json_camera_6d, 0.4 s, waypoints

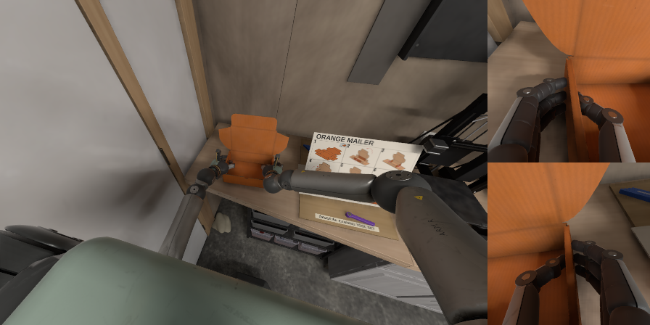R 147 22 857, 15 -26 95, 98 20 -10, 4, tips 0 -8 141, 23 12 145, 0 13 145, -23 15 145. L -88 -5 890, 29 -28 91, 95 21 -24, 4, tips 0 12 143, 23 -10 146, 0 -9 145, -23 -9 144. Base. Camera 720, 0 -65 -76
{"right": {"position": [0.147, 0.022, 0.857], "rotation": [0.161, -0.946, -0.282, 0.976, 0.195, -0.095], "gripper": 0.004, "thumb": [0.000, -0.008, 0.141], "index": [0.023, 0.012, 0.145], "middle": [0.000, 0.013, 0.145], "ring": [-0.023, 0.015, 0.145]}, "left": {"position": [-0.088, -0.005, 0.890], "rotation": [0.123, -0.936, -0.330, 0.949, 0.208, -0.238], "gripper": 0.004, "thumb": [0.000, 0.012, 0.143], "index": [0.023, -0.010, 0.146], "middle": [0.000, -0.009, 0.145], "ring": [-0.023, -0.009, 0.144]}, "base": [0.000, 0.000, 0.000]}

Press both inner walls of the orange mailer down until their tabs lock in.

{"right": {"position": [0.148, 0.043, 0.880], "rotation": [0.141, -0.939, -0.314, 0.979, 0.179, -0.098], "gripper": 0.000, "thumb": [0.000, -0.001, 0.138], "index": [0.023, 0.006, 0.143], "middle": [0.000, 0.009, 0.144], "ring": [-0.023, 0.009, 0.143]}, "left": {"position": [-0.090, -0.001, 0.896], "rotation": [0.120, -0.936, -0.332, 0.951, 0.204, -0.232], "gripper": 0.000, "thumb": [0.000, -0.013, 0.129], "index": [0.023, 0.003, 0.140], "middle": [0.000, 0.003, 0.140], "ring": [-0.023, 0.002, 0.140]}, "base": [0.000, 0.000, 0.000]}
